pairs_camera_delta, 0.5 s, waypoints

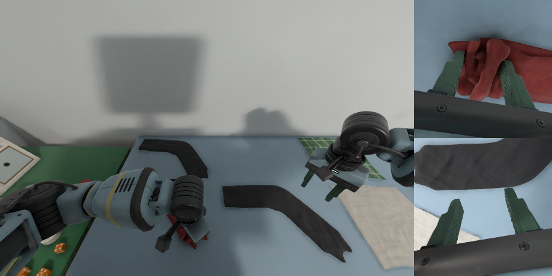R 318 149 453, 0 77 64, -72 -45 53, 54. L -49 282 475, -4 74 67, -64 -53 55, 46. Base. Head 0 40. Camera 1337, 0 -77 -64

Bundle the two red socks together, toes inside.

R: position x=+0 y=+0 z=+0 | L: position x=-7 y=-3 z=+7 rotation rx=+0.0 ry=-0.2 rz=+0.3 grip=-16 | base forward=+0 left=+0 turn_left=+0.0
